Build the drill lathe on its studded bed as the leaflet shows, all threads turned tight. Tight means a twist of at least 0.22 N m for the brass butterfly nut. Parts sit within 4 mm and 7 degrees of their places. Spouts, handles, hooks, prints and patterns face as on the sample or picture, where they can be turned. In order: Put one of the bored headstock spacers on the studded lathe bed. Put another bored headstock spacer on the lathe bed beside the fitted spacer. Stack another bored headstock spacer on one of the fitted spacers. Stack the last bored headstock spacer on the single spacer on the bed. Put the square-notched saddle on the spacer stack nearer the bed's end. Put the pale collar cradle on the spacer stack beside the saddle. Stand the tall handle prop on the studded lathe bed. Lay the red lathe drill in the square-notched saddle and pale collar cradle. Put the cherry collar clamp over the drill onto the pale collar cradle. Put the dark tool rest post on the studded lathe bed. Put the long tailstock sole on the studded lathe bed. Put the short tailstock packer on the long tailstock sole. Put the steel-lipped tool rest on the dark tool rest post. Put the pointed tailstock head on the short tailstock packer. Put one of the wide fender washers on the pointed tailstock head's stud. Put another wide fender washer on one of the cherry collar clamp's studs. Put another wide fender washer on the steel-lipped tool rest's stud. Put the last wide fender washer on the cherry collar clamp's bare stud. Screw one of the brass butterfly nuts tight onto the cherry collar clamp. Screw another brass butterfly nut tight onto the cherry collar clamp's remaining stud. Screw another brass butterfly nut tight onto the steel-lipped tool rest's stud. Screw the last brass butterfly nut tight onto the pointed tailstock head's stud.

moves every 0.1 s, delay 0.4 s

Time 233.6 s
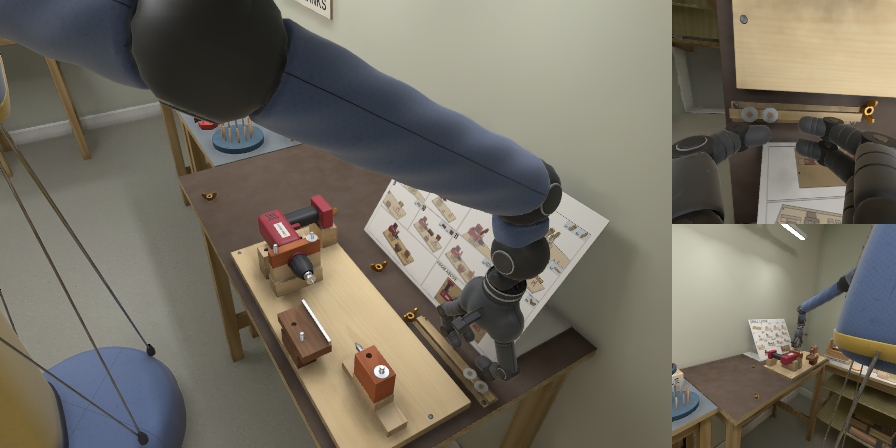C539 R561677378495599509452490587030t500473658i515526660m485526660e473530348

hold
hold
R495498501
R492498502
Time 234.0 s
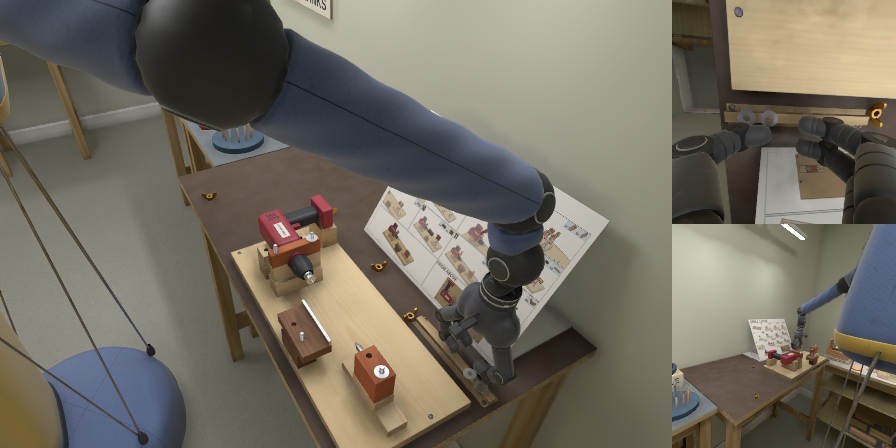C539 R561678378496600509452490587030t500473658i515526660m485526660e473531348

R491500502
R491503502501501500500
R494506501
R496507501
R498505501
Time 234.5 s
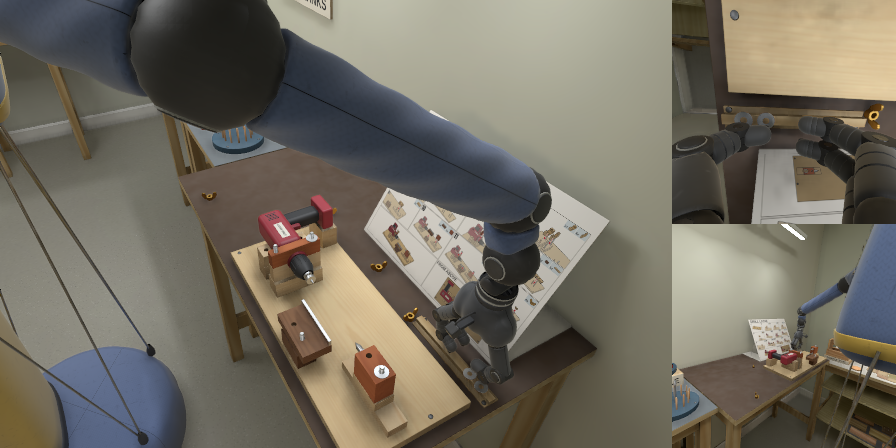C539 R559679379496600509452490587030t500473658i515526660m485526660e472531346

R499502500
R498501501t500499501
R497500503t500498502
R496500506
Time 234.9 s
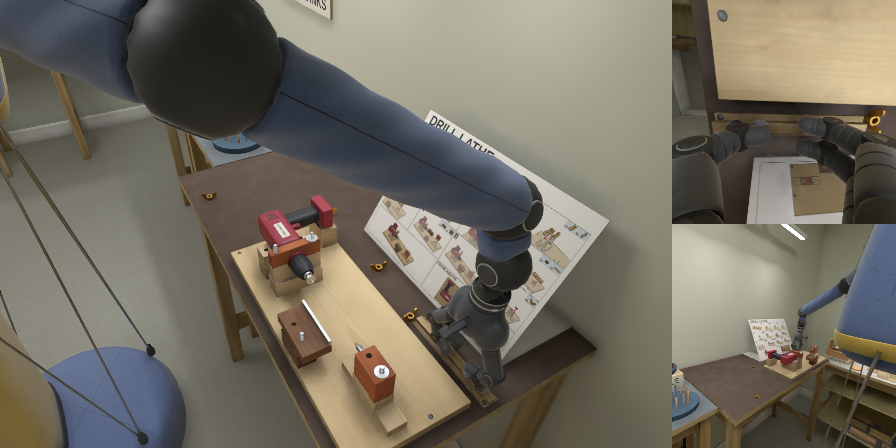C539 R558682379496599510452489587029t500474657i515526660m485526660e472532346

R495500507
R495500506t500498503
R496499503
R497495502
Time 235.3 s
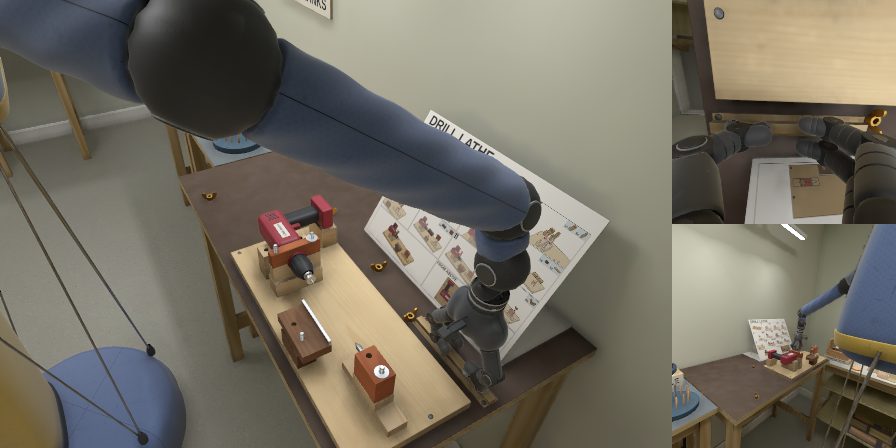C539 R557682380496599509452490587029t500474657i515526660m485526660e472532347

R498491501500500500500t500498502
R499489499t500500501i500499500m500499500
R500488497499500499500t500504499i500496500m500496500
R502492493496500498500t500503498i500499499m500499499
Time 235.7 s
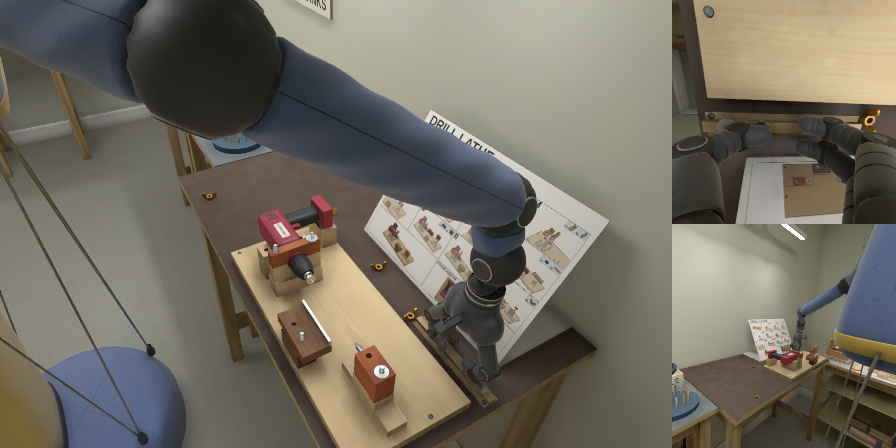C539 R556681382496599509452490587031t500472660i515526660m485526660e472532346

R504496489495500497500t500504499i500497500m500497500
R506499488494500497500t500501499i500499500m500499500e506500512
R505499489495500498500t500502499i500498500m500498500e506502512
R503498495497500498500t500499500i500499500m500499500
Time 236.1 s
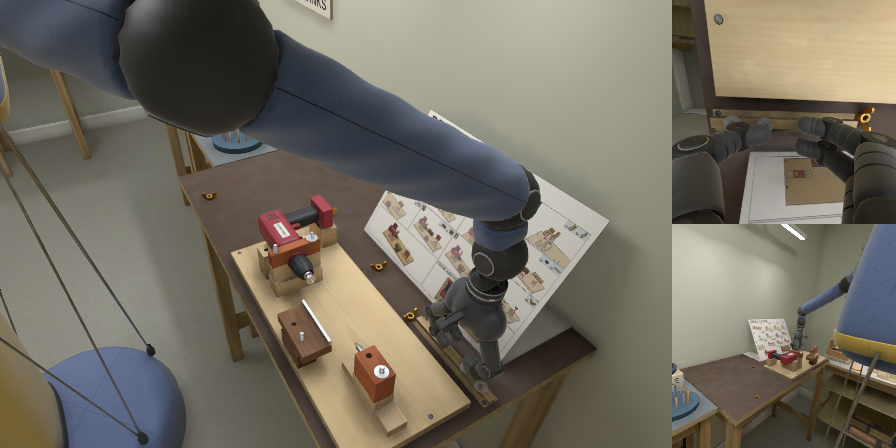C539 R558678380498600506452494588026t500475659i515524660m485523660e472530344

Rt500501499i500498499m500498499
Rt500501500i500499500m500499500
hold
Rt500502500i500498500m500498500
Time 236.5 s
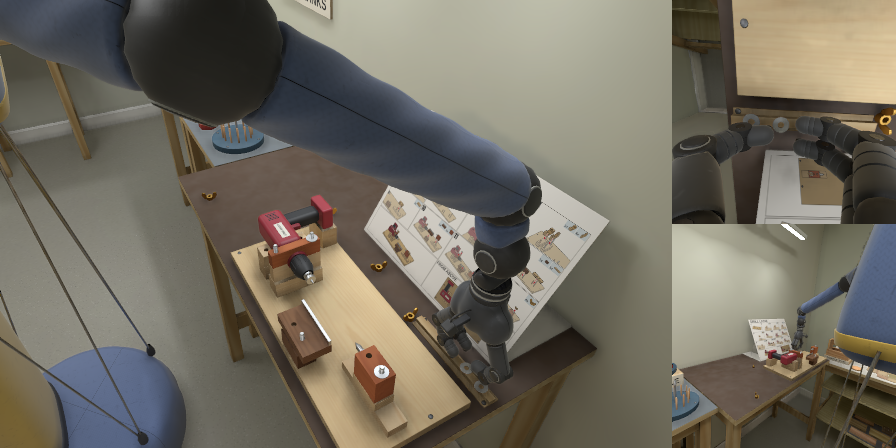C539 R560678376501600501452500588023t500476658i515522660m485522660e472529346

Rt500500501i500499500m500499500
Ri500500501m500500501
hold
Ri500501500m500501500
R498496500
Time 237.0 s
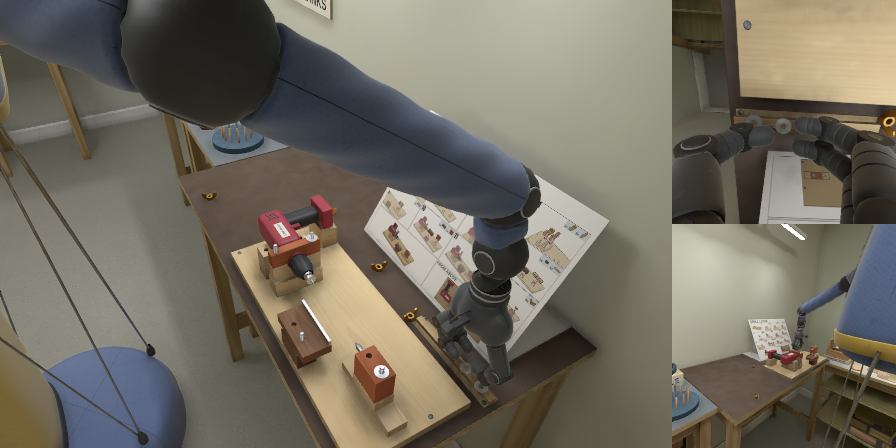C539 R560678376501600500452500588021t500477659i515521660m485521660e472529345

R498494500t500498500i500502500m500502500
R499491499m500502500
R501489496
R504490489
R508492482
R509495479
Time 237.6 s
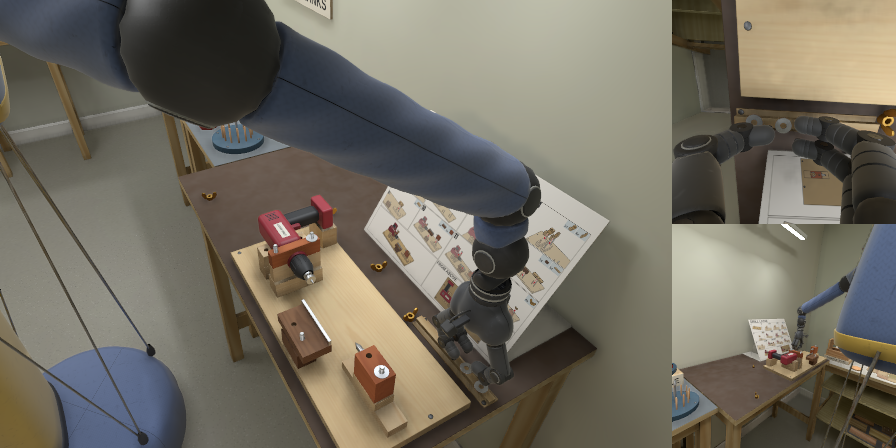C539 R560677376501600500452500588023t500477659i515522660m485522660e472528345

R508499481
R504503488499499500500
R501506495
R499506499
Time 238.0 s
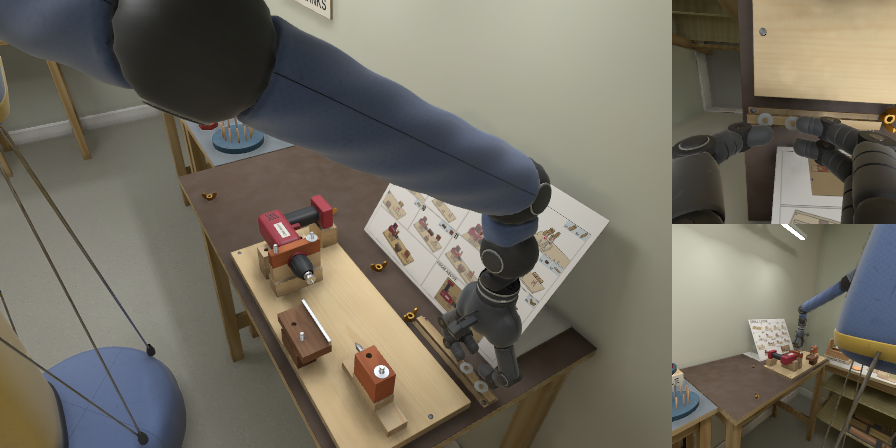C539 R563674370501600501452500588025t500476659i515523660m485523660e472528344

R498505500
R499502500
R499500500
R498499500
